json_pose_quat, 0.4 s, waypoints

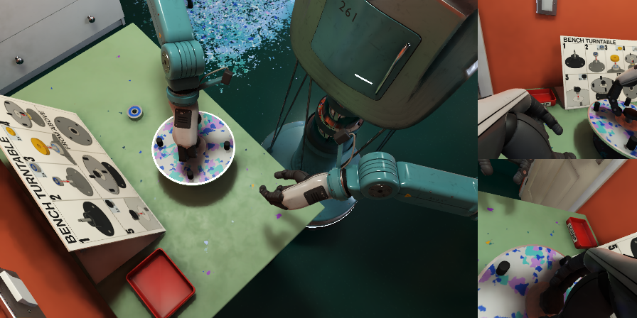R 450 -144 117, -17 -14 -98, 76 62 -22, 43, tips 15 18 125, 24 75 125, 6 76 125. L 397 61 148, 2 -71 -71, -100 -3 0, 17, tips 15 -24 124, 15 -69 125, 6 -43 74. Base. Camera 666 201 899, -31 -28 -91, -73 68 4
{"right": {"position": [0.450, -0.144, 0.117], "rotation": [0.047, -0.427, -0.898, 0.098], "gripper": 0.043, "thumb": [0.015, 0.018, 0.125], "index": [0.024, 0.075, 0.125], "middle": [0.006, 0.076, 0.125]}, "left": {"position": [0.397, 0.061, 0.148], "rotation": [0.265, 0.663, -0.644, 0.276], "gripper": 0.017, "thumb": [0.015, -0.024, 0.124], "index": [0.015, -0.069, 0.125], "middle": [0.006, -0.043, 0.074]}, "base": [0.000, 0.000, 0.000]}

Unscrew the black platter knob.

{"right": {"position": [0.451, -0.144, 0.117], "rotation": [0.084, -0.787, -0.607, 0.064], "thumb": [0.014, 0.018, 0.125]}, "left": {"rotation": [0.268, 0.662, -0.643, 0.276], "index": [0.015, -0.069, 0.126], "middle": [0.006, -0.044, 0.073]}, "base": [0.001, 0.000, -0.001]}
